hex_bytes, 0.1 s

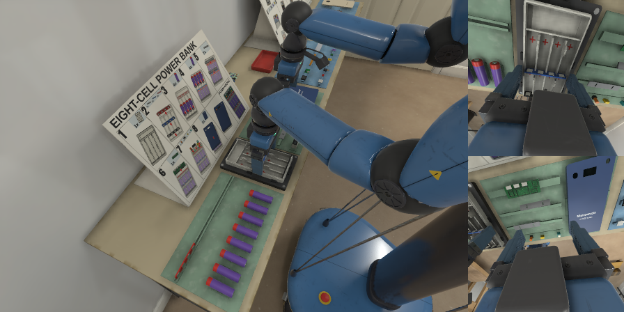R 133 522 643, 0 100 0, 42 0 91, 94. L 48 589 445, 0 100 0, 43 0 90, 92. Base. Camera 626, -5 79 61, 100 7 0

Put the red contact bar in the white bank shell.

8008008008008008000008008007C5800800800000800800800
